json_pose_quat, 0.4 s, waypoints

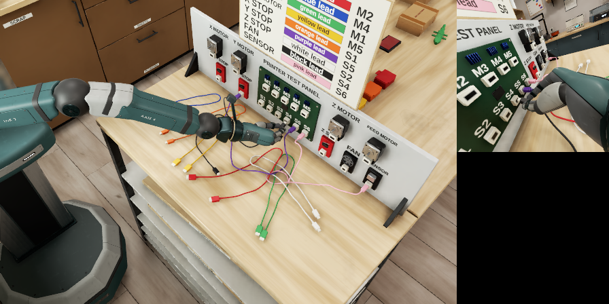R 588 712 71, -1 90 -44, 100 2 2, 1, tips 17 35 126, 17 56 126, 6 45 63. Base. Camera 1090 35 1009, -46 42 -78, 68 73 -1
{"arm": {"position": [0.588, 0.712, 0.071], "rotation": [0.373, -0.588, -0.610, -0.378], "gripper": 0.001, "thumb": [0.017, 0.035, 0.126], "index": [0.017, 0.056, 0.126], "middle": [0.006, 0.045, 0.063]}, "base": [0.000, 0.000, 0.000]}

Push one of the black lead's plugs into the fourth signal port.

{"arm": {"position": [0.589, 0.717, 0.069], "rotation": [0.366, -0.582, -0.618, -0.382], "gripper": 0.000, "thumb": [0.018, 0.050, 0.121], "index": [0.019, 0.041, 0.121]}}
